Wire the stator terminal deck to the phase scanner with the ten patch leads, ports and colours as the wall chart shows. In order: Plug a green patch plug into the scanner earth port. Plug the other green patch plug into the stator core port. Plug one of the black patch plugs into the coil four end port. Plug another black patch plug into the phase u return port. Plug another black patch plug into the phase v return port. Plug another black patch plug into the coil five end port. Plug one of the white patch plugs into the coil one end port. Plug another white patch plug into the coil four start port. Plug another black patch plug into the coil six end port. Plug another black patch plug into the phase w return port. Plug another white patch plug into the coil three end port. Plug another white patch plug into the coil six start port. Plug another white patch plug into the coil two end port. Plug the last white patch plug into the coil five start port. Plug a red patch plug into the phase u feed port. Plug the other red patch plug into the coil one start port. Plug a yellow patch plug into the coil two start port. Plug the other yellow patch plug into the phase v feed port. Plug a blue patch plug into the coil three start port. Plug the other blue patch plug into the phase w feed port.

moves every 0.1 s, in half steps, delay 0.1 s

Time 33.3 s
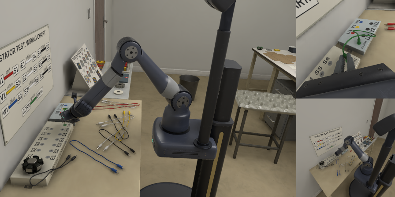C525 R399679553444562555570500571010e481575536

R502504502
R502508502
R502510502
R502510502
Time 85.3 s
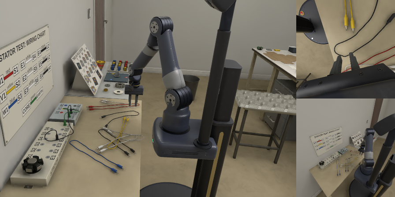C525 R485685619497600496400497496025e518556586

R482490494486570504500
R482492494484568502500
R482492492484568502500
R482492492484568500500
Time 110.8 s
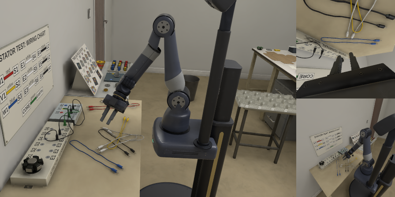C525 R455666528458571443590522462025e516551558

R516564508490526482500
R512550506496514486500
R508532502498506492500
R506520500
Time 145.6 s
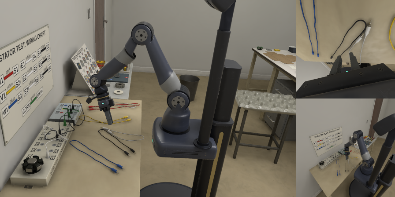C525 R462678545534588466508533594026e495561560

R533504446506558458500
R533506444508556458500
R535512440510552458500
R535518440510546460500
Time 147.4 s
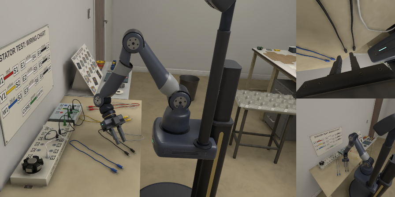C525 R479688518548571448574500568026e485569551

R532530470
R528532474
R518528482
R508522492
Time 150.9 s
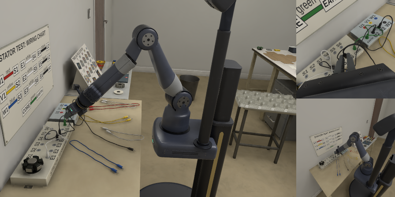C525 R406667539437571531544501590010e496562538

R486546512
R496534506
R498522504
R500512504
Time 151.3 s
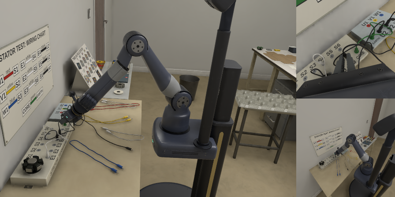C525 R400677541436571531544501590010e487568538

R502506504
hold
hold
hold
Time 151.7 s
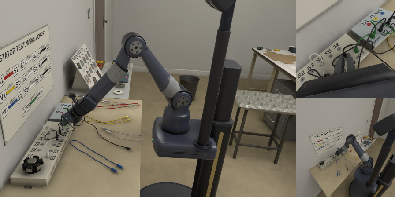C525 R400679542436571531544501590010e486570537

hold
R502504502
R502510502
R502512502
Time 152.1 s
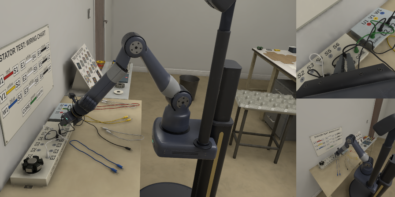C525 R400679542436571531544501590010e486570537

R502510502
R502510502
R502510502
R502508502
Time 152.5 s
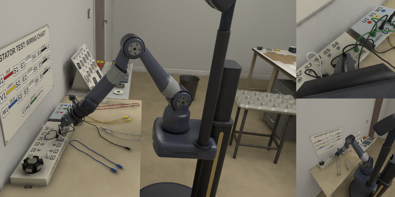C525 R400682542436571531544501590010e484571537

hold
hold
hold
R502510502
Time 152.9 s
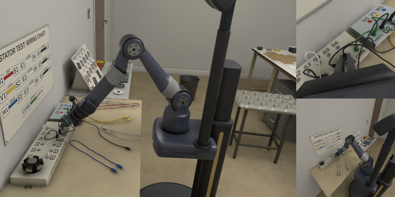C525 R400683542436571531544501590010e484572537

R502518502
R502522502
R502526504
R502524504500500496500
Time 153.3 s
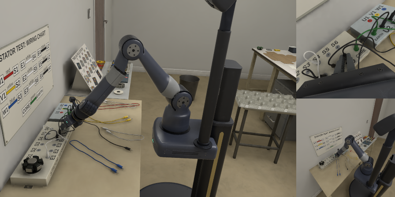C525 R400684542436570531545501589010e483573536

hold
hold
R502508504
R502498504
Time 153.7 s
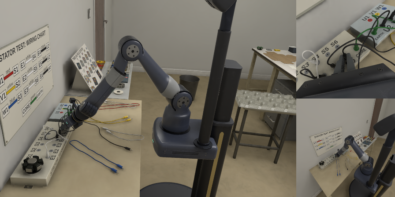C525 R400685541435569532545500589010e482574536

R502496504
hold
hold
R502496504500500500515
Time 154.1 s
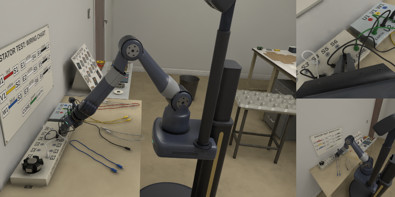C525 R400685542437571531544500590010e483573537

hold
hold
R502498500
R506492498
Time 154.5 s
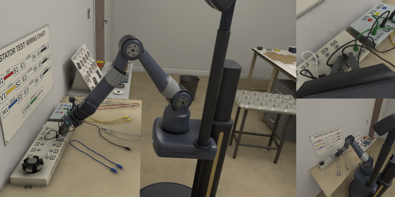C525 R400684542437571531544500590025e483573537

R514482494
R526468488
R538454482
R544438480500500502500
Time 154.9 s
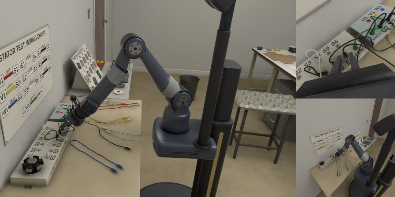C525 R402682541437571531544500590025e486570536

R544422480
R550422485504502496500
R566434491506506486500
R586458495506510470500
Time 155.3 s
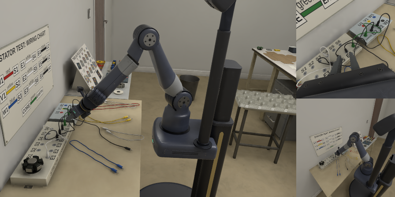C525 R413665536437571532545499589025e501559537

R604484495503510454500
R612502493495508444500
R614506491487506438500
R610512489479504436500
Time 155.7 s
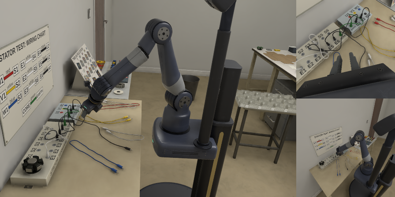C525 R431660535458583537548486587025e513553539

R600520487471502436500
R586530487467504438500
R572538487463504440500
R558542487459506444500
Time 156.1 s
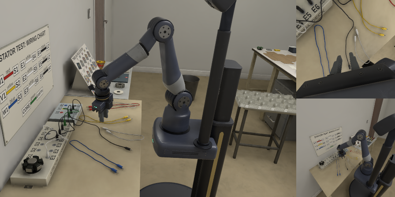C525 R456664532507598519541480589025e513552543

R550544487457510448500
R544548486455512451500
R538548488456514456500
R532548490466512462500
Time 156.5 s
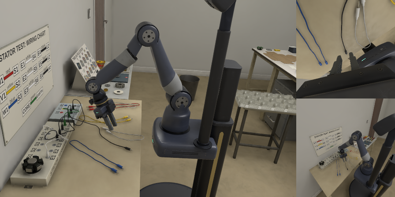C525 R467673529541591491540491591025e497560546

R524542494478508474500
R518534498488504484500
R514524500496502490500
R508514500
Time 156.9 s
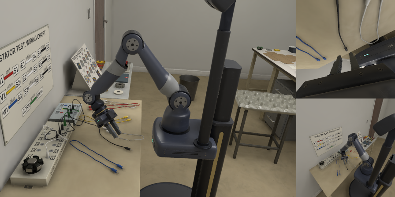C525 R473684527561572468546501589025e483570550

R504506500
R502502500500500500500
hold
R502500502
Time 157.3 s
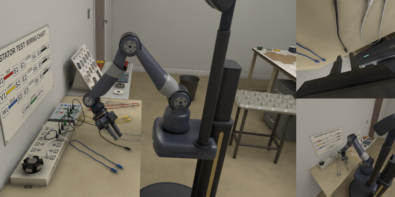C525 R474686527563571468546500589025e481572549

hold
hold
R510504496
R520510490
R532518484
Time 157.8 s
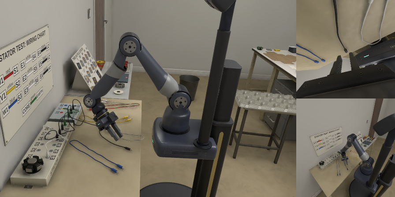C525 R475686526563571468546500589025e481572549

R540524482
R540528482
R536532482
R524530490
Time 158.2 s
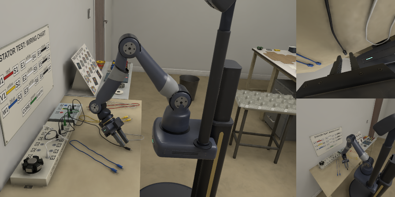C525 R482692522563571468546500589025e481573546

R510522496
R504512500
hold
R502504500500500500475
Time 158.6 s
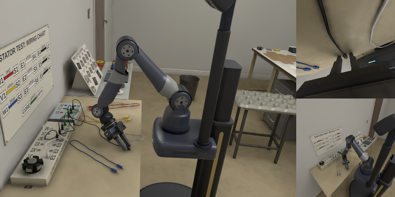C525 R486696521563571467546500589025e478576545

hold
hold
R502504500
hold
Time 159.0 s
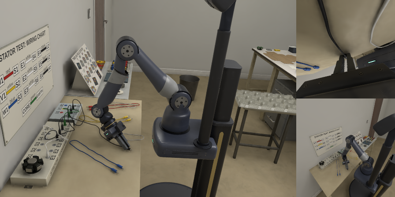C525 R485696521563570467546500589011e478576545

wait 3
R498490506
R494474514
R484456528500498502500
R471448546500498506500
R459452564500498514500
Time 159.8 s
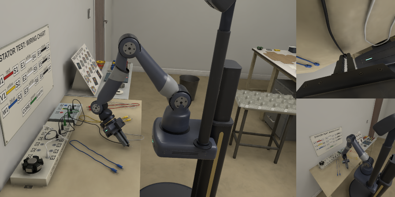C525 R484692523563571468546500589010e481572547

R449460577500496522500
R445470583500494530500
R443476585500492538500
R441482587500490544500
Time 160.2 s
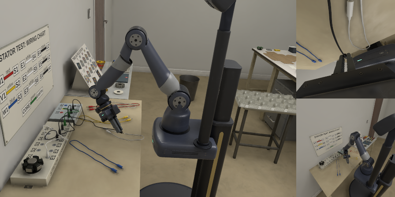C525 R474683537554578468543506590010e489565557

R437488591501488546500
R437490591501488546500
R437490589503488546500
R437488591505488546500
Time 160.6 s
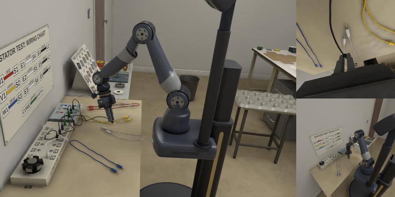C525 R459679559525593471530521593010e498560565

R437488591505488546500
R439484591507488548500
R439480591509488548500
R441474589509488546500
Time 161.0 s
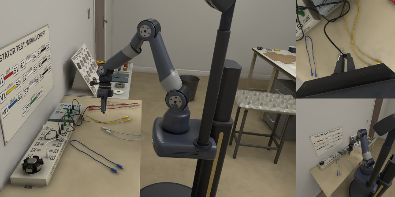C525 R447676577498597475516525596010e503558572

R443468589512488544500
R449458585514490544500
R451450581514490544500
R437452571514490544500
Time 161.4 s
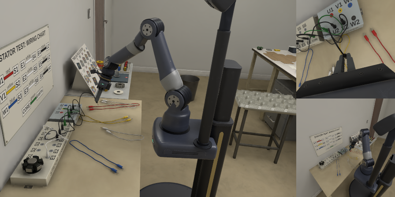C525 R432669599463591482497518598010e507558578

R421466557514490544500
R410496531514492536500
R402522509512494530500
R414544495508496520500
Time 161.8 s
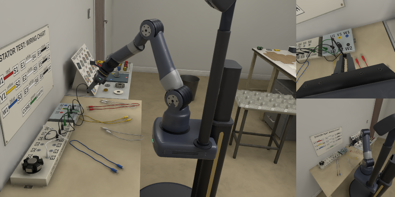C525 R419662611440579486487507599010e504561583

R432554493504498514500
R458554494
R480548494
R494534494
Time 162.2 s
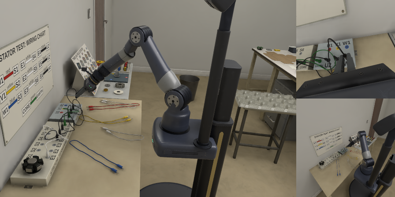C525 R401673611430571488484500599010e492571587

R498522496
R500512498
hold
R502500498
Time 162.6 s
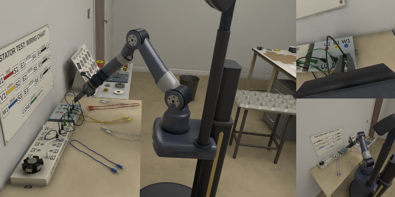C525 R400678611430571488484500599010e489574589

hold
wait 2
R500504498
R498508498
R498510498
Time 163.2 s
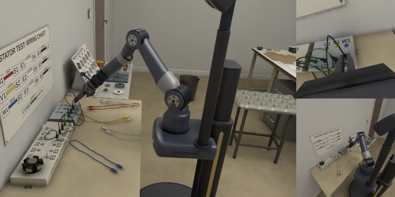C525 R400679611430571488483500599010e489574589

R500510498
R502510500
R502510500
R502508500
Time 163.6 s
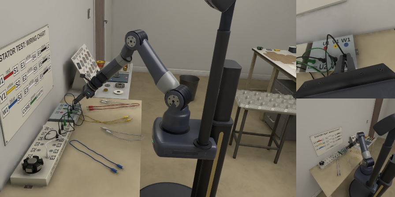C525 R399681610430571488484500599010e488576589

hold
hold
R502514498
R502522498
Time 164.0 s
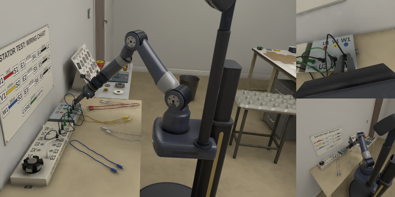C525 R399682610430570488484500599010e487576589

R502524500
R502526500
R502524498
hold
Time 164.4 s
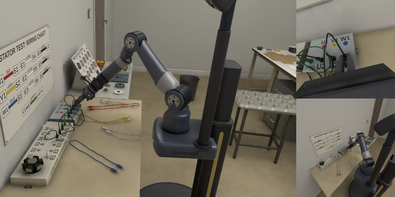C525 R399685610429570488483500599010e486578590

R502518498
hold
R502516498
R502508498
R502498498
hold
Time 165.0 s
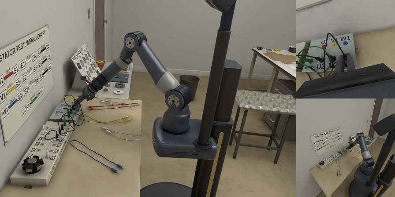C525 R399685610429570488484500599010e486578590

R502496498
hold
hold
R502496500500500500515
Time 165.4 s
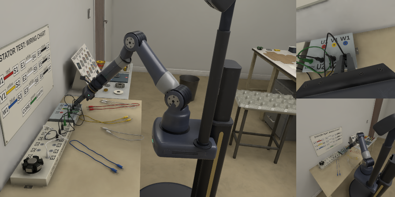C525 R399685610430571488484500599010e486578590

hold
hold
hold
R508494500
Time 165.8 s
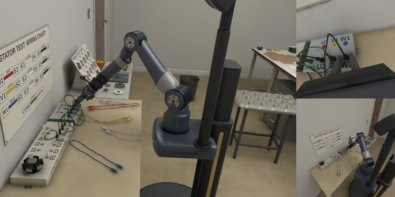C525 R399684610430571489484500599025e486577590

R518484502
R532466504
R544448506
R548432507502500502500
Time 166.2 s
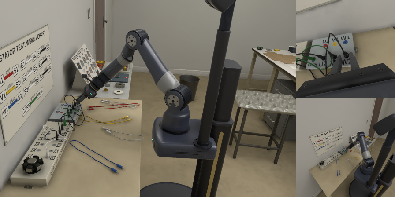C525 R403680611430571489484500599025e490574589

R548418507508498502500
R548414489514492498500
R552422465518484492500
R557438443524474484500
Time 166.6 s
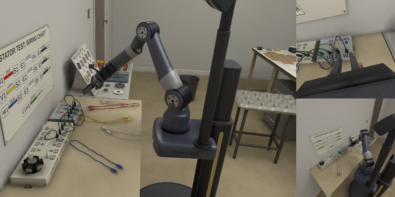C525 R413664611430571491481494598025e503561583

R561452431532466476500
R565464425538462470500
R567472423544462468500
R567478425548462471500
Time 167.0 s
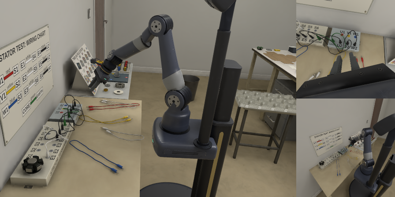C525 R425653599442581493461480590025e518551569

R567484425550460473500
R565486429552458479500
R561488431554456483500
R557496433552454487500
